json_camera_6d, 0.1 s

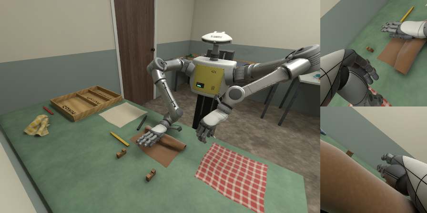R -49 235 794, -40 92 -5, -45 -25 -86, 39, tips 31 105 101, 28 154 105, 5 166 110, -19 156 106. L 218 145 700, -3 87 50, 88 -21 42, 32, tips 15 -27 134, 25 -75 135, 6 -75 136, -11 -75 132. Base. Camera 1410, 3 -87 -50
{"right": {"position": [-0.049, 0.235, 0.794], "rotation": [0.800, 0.320, -0.507, -0.447, -0.245, -0.860], "gripper": 0.039, "thumb": [0.031, 0.105, 0.101], "index": [0.028, 0.154, 0.105], "middle": [0.005, 0.166, 0.110], "ring": [-0.019, 0.156, 0.106]}, "left": {"position": [0.218, 0.145, 0.700], "rotation": [-0.470, -0.450, 0.759, 0.882, -0.212, 0.421], "gripper": 0.032, "thumb": [0.015, -0.027, 0.134], "index": [0.025, -0.075, 0.135], "middle": [0.006, -0.075, 0.136], "ring": [-0.011, -0.075, 0.132]}, "base": [0.000, 0.000, 0.000]}

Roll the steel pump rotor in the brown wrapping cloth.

{"right": {"position": [-0.046, 0.222, 0.791], "rotation": [0.800, 0.320, -0.507, -0.447, -0.246, -0.860], "gripper": 0.039, "thumb": [0.030, 0.105, 0.101], "index": [0.029, 0.154, 0.105], "middle": [0.005, 0.166, 0.110], "ring": [-0.019, 0.156, 0.106]}, "left": {"position": [0.218, 0.145, 0.700], "rotation": [-0.470, -0.450, 0.759, 0.882, -0.212, 0.421], "gripper": 0.032, "thumb": [0.015, -0.026, 0.134], "index": [0.025, -0.075, 0.135], "middle": [0.006, -0.075, 0.136], "ring": [-0.011, -0.075, 0.132]}, "base": [0.000, 0.000, 0.000]}
